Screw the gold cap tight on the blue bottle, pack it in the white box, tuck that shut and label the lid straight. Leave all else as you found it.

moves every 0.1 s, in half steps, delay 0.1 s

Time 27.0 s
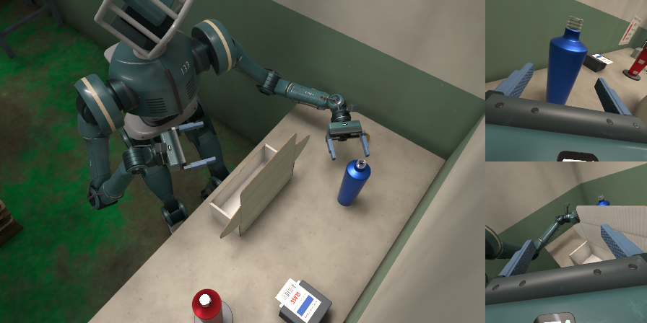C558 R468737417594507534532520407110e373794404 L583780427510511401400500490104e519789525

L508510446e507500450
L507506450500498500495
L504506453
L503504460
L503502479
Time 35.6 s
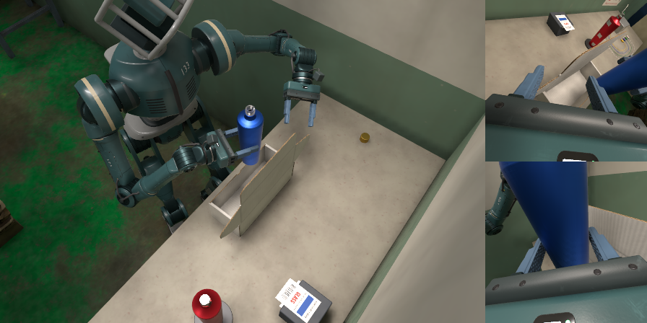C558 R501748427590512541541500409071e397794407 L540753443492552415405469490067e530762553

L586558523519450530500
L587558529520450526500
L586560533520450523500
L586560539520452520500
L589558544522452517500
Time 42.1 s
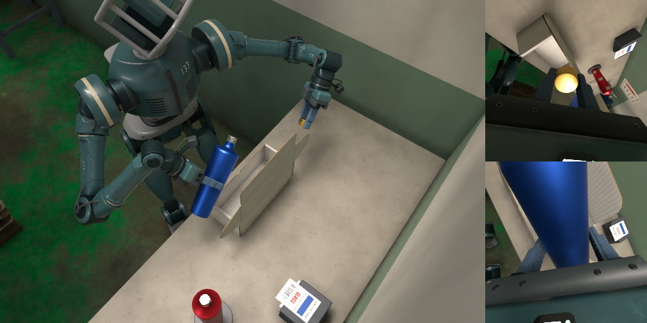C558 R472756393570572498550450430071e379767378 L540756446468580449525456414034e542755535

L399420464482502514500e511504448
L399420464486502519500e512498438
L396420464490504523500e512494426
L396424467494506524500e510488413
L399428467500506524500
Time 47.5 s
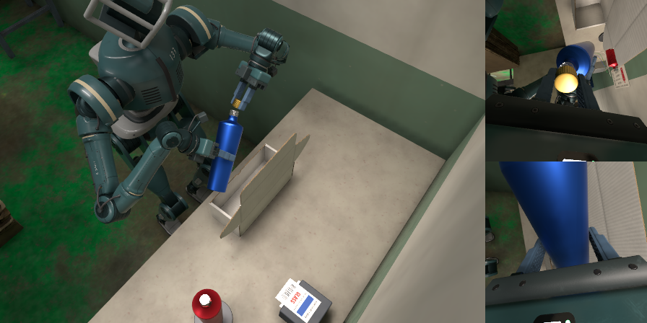C558 R480757416567573514567448447071e394766379 L489735448453567442553470421034e524752530

L494506495
L491506498
L492508501497498500500
L493508502496496499500
L495506503491492498500
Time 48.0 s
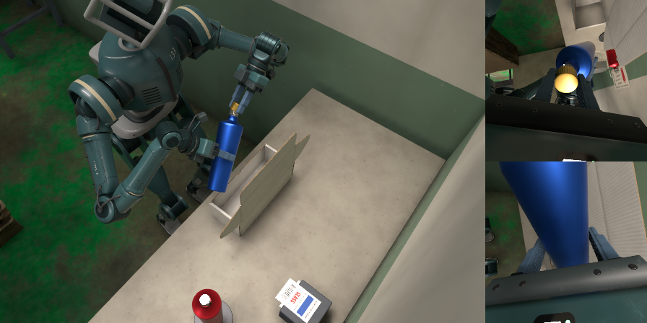C558 R479757416567573514567448447071e394766379 L487737446454567442554469422034e524754530

L496504499486486495500
L497504497481482494500
L497504497480480493500
L497504495481482494500
L497504495486486495500
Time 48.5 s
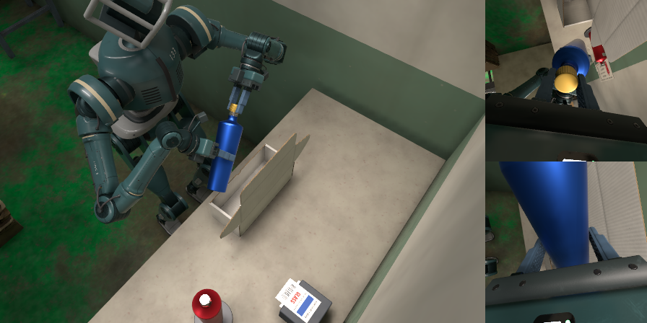C558 R479757416567573513567448447071e394766379 L486738446466559427562456435034e522758537

L498504493490490496500
L499504492493494499500
L498502490496496499500
hold
L497502497
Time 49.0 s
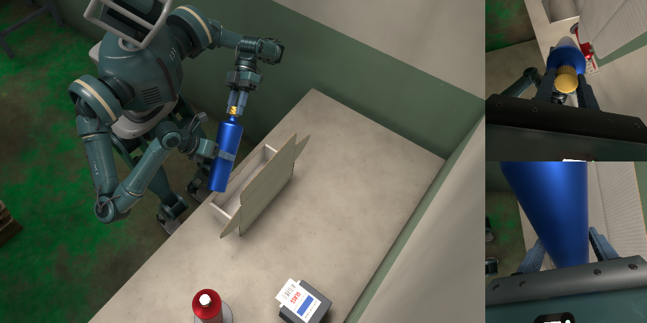C558 R479757416567573513567449447071e394766379 L486739444475553419566448446034e521761540

hold
hold
L499502499488524465500
L499502499477546429500
L499502499473554415500
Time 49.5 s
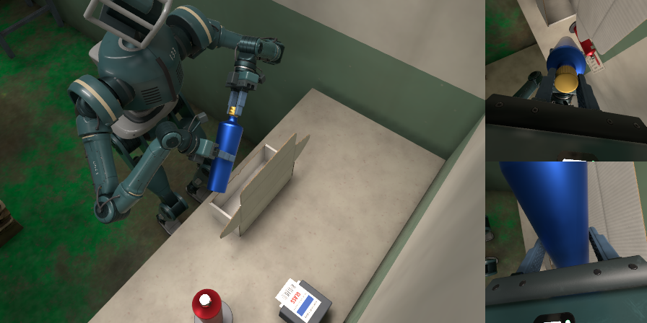C558 R479757416567573513567448447071e394766379 L486739444475553419549435442034e521761540

L497500497475556414500
L497500497473556412500
L499502499472556414500
L499502499472556414500
L499500499472556414500
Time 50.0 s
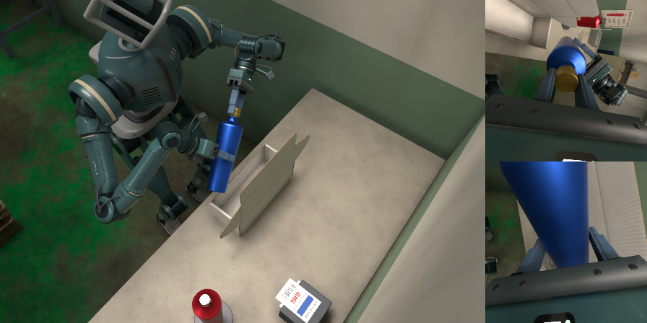C558 R479757416567573513567448447071e394766379 L486739444475553419458419460034e521758542

L497500497472556414500
L497500497473556415500
L497500497473556415500
L497500497472558414500
L497500497472558414500
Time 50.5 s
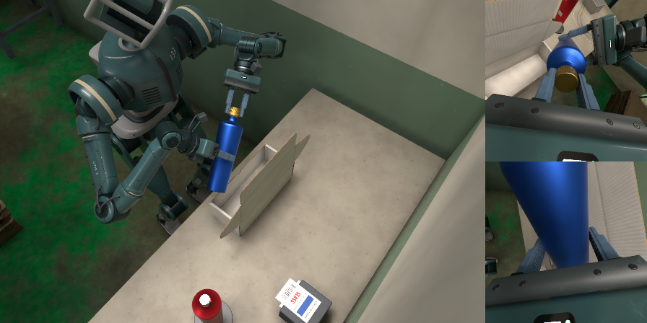C558 R479757416567573513567448447071e394766379 L486739444476553419404475512034e522756543

L497500497473558415500
L497500497473558415500
L496500499473558415500
L496500499473558415500
L496500499473558415500
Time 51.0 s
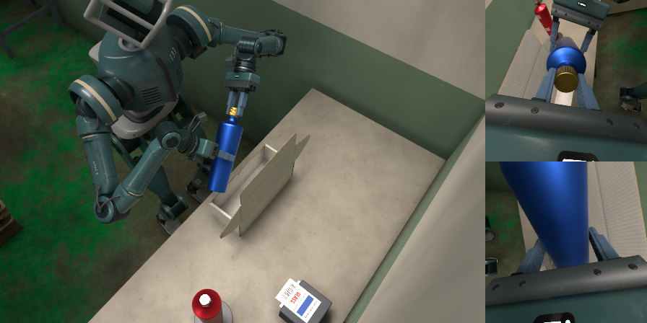C558 R479757416567573513567448447071e394766379 L486739444476553419436554554034e523754544

L496500499473558415500
L496502499473558415500
L496502499473558415500
L496500499473558415500
L496500499475558414500
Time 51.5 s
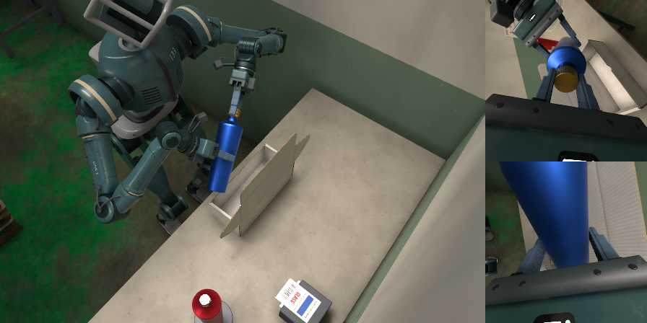C558 R479757416567573513567448447071e394766379 L486739443476552418525585547034e523753546

L496500499475558414500
L497502497475558414500
L497502497473558415500
L496502499473556415500
L496502499477552421512
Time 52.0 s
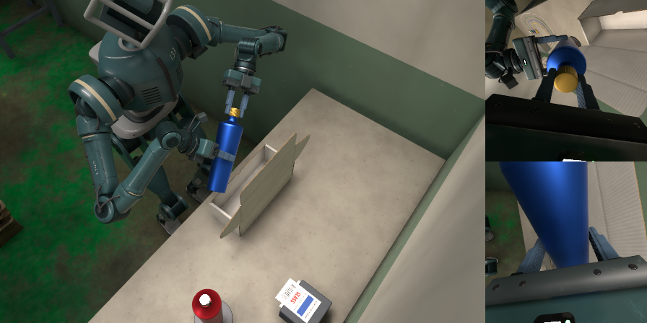C558 R479757416567573513567448447071e394766379 L486739443475552418592539497034e523752546

L496502499486534450500
L499502499495514482500
hold
L500498500500496506500
L500498500509476535500
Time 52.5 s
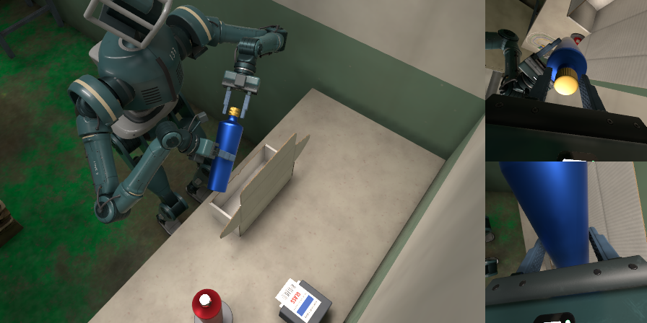C558 R480757416567573514567449447071e395766379 L486740443475552419597510476046e523751546

L499500501521458567500
L499500501526448582500
L500500500525446583500
L500500500525446583500
L500500500525446583500
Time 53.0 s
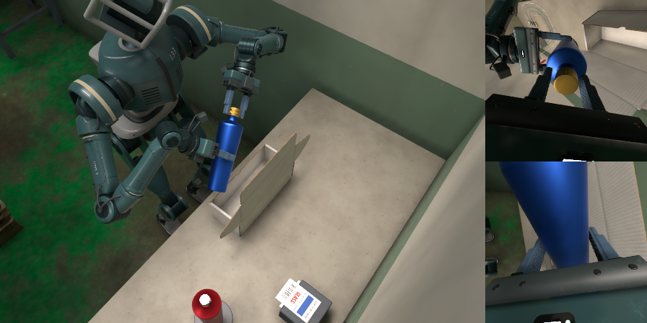C558 R480757416567573514567448447071e395766379 L486739443475552419572567521046e523752546

L500500500525446583500
L499500501525446583500
L499498501524446585500
L500498500524446585500
L500500500525448583500
